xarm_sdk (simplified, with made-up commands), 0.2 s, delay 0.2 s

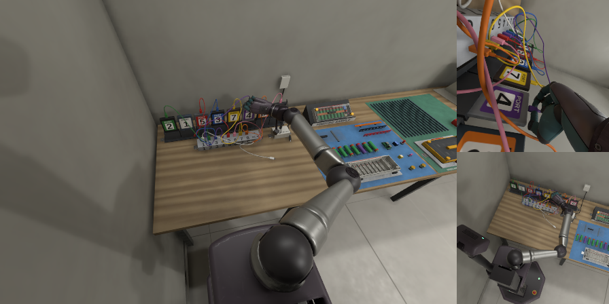R 759 -118 166, 95 19 -23, -13 96 23, 0, tips 14 38 105, 18 58 107, 7 45 63, -10 43 56, -22 42 51. Base. Camera 15 138 759, 60 -12 -79, -19 -98 0
arm.set_servo_cartesian([759.2, -117.6, 166.3, 135.3, 70.9, 144.9])
arm.set_gripper_position(0)
arm.move_thumb(14.4, 38.0, 104.6)
arm.move_index(18.4, 57.9, 107.2)
arm.move_middle(6.6, 45.1, 62.5)
arm.move_ring(-10.4, 43.3, 56.1)
arm.move_little(-21.8, 42.1, 50.9)
base.move(0.0, 0.0, 0.0)

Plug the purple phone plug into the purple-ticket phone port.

arm.set_servo_cartesian([759.9, -117.7, 160.1, 135.3, 70.9, 146.0])
arm.move_thumb(20.9, 57.9, 92.2)
arm.move_index(23.5, 37.8, 94.1)
arm.move_middle(6.6, 45.1, 61.7)
arm.move_ring(-10.5, 43.3, 56.0)
arm.move_little(-21.3, 42.1, 51.0)
